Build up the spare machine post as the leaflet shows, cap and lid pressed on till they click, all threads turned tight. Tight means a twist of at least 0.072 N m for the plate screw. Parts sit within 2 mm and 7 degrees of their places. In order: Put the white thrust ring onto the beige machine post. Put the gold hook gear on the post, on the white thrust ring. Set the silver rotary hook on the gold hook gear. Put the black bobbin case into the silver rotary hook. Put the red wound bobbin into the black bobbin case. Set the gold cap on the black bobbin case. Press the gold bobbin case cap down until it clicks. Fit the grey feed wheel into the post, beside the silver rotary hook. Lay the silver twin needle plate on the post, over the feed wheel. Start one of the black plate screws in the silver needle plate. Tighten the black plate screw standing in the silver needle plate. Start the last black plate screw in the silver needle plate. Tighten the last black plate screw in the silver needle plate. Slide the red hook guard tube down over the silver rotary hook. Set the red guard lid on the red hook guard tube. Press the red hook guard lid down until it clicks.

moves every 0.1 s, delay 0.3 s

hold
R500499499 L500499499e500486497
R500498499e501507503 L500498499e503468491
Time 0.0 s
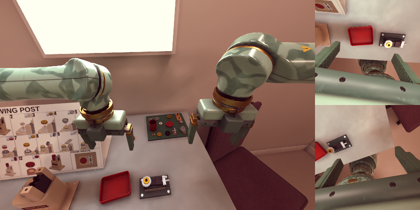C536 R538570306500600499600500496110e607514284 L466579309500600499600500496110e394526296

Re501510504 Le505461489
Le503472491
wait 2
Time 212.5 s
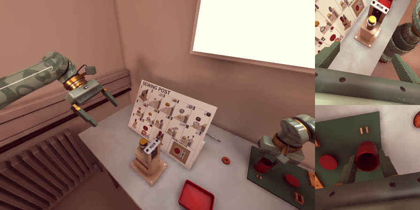C536 R612624318499600500417499556044e635549252 L454572340562575478466500406110e384544290

R484453500500500500500
R477461501500494500500
R471473502500488501500
R462481502500484501500e494492518
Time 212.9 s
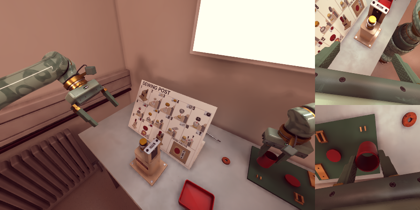C536 R609607318499600500417499556044e635545250 L454572340562575478466500406110e384544290

R453484503500482500500
R448484503500482500500
R446484503500482500500
R446484503500481501500
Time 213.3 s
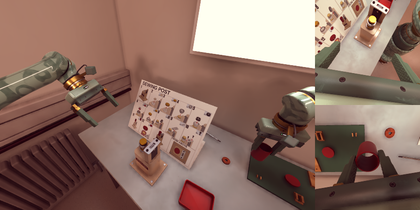C536 R594598319499600500407499538044e633542257 L454571340562575478466500406110e384544290

R445484503500481501500
R445484503500482501500
R445484503500482500500
R446484502500482500500
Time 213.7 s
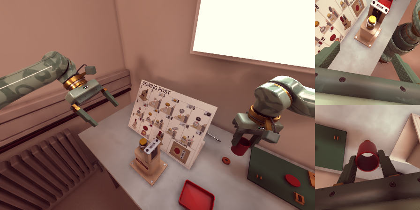C536 R571592320499600500401499512044e626539271 L454571340562575478466500406110e384544290

R446484502500482501500
R446484503500482501500
R446484503500482501500
R445484503500481501500
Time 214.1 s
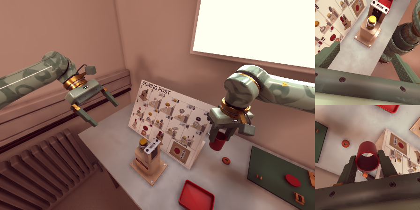C536 R549585321499600499401499485044e613535286 L454571340562575478466500406110e384544290

R446484503501481501500
R450486502501482500500
R455487502500482500500
R455490502500483501500
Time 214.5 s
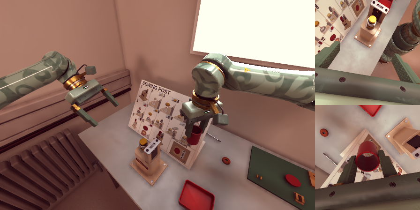C536 R526579323499600499409499459044e595530298 L454571340562575478466500406110e384544290

R452492503500485501500
R448494503501485501500
R447497503501484500500
R454504502501486500500
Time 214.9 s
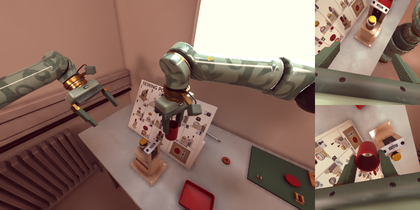C536 R507575324499600498421498439044e577526304 L454571340562575478466500406110e384544290

R465511501500489500500
R480519501500493501500
R492523501
R499516500
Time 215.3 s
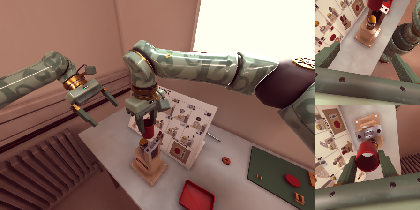C536 R488576325500600498435499424044e558525305 L454571340562575478466500406110e385544290

hold
hold
hold
R501500500
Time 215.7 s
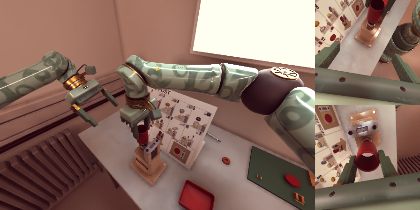C536 R485582325499600499437498422044e556529306 L454571340562575478466500406110e384544290

hold
hold
R501500499
hold
R501500500
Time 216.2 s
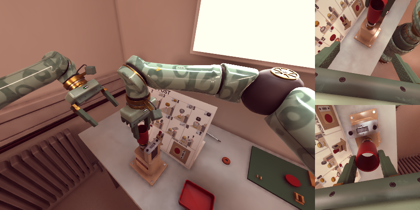C536 R486583325499600499437498422044e556529306 L454571340562575478466500406110e384544290

R501499500
hold
R500501499
R500505499
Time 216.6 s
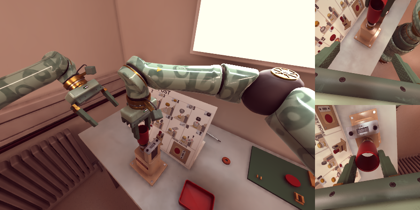C536 R486583325499600499437498423044e557529306 L454571340562575478466500406110e385544290

R501510498500500499500
R501514499
R500516499
R500517499
R500516499
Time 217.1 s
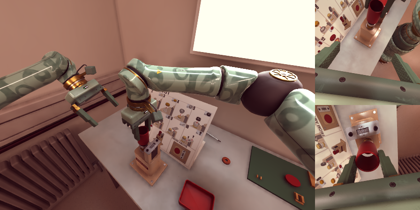C536 R486586325500600499437499423044e557531306 L454571340562575478466500406110e384544290

R500516499
R500515499
R500513499
R500508499
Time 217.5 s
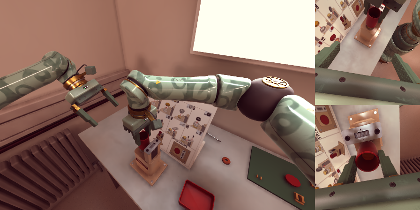C536 R486593325500600499437499423044e556535307 L454571340562575478466500406110e384544290

hold
hold
R501500499500500500510
R501500499500500500507
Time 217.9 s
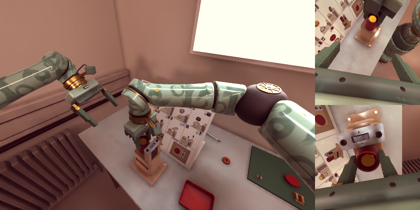C536 R486597325500600499437499423044e556538307 L454571340562575478466500406110e385544290

hold
hold
hold
hold
